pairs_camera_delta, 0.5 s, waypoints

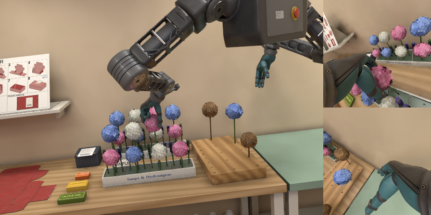R 515 -137 1647, -10 94 -32, -15 31 94, 96, tips 15 -12 123, 21 106 124, 4 106 125, -13 107 122. L -39 72 1455, 10 96 24, 73 10 -68, 65, tips 15 -5 124, 24 -86 126, 6 -85 125, -10 -41 65. Base. Camera 617, -11 -97 -21

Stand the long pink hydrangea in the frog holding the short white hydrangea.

R: position x=+0 y=+0 z=+0 | L: position x=+3 y=+18 z=+5 rotation rx=+0.5 ry=-0.1 rz=+0.1 grip=-15 thumb thumb_x=+0 thumb_y=-3 thumb_z=+0 index index_x=+0 index_y=+3 index_z=+0 middle middle_x=+0 middle_y=+1 middle_z=+0 ring ring_x=+0 ring_y=+0 ring_z=+0 | base forward=+0 left=+0 turn_left=+0.0
